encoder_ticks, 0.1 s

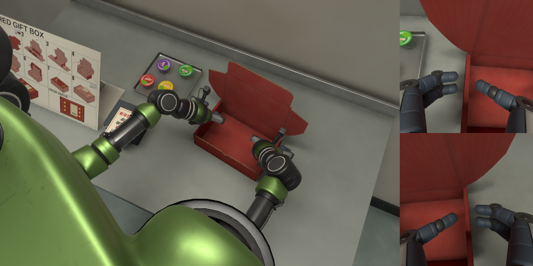R joints -4 -3 92 48 -60 62, 574 -117 89, 62 4 -78, 6 -100 -1, 28, tips 0 -23 129, 12 22 130, -12 22 130. L joints -5 -7 95 44 -54 68, 559 125 89, 63 3 -78, 5 -100 0, 28, tips 0 23 130, 12 -22 131, -12 -21 130. Torso joints 763. Base. Camera 59 -251 1147, 34 30 -89, 62 -79 -2
2004,2012,3095,2590,1360,2758,28,0,-23,129,12,22,130,-12,22,130,1986,1971,3134,2552,1430,2825,28,0,23,130,12,-22,131,-12,-21,130,763,0,0,2048

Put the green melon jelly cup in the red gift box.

2041,2018,3108,2583,1295,2728,28,0,-23,129,12,22,130,-12,22,130,1986,1971,3133,2552,1431,2825,28,0,23,130,12,-21,131,-12,-22,130,763,0,0,2048
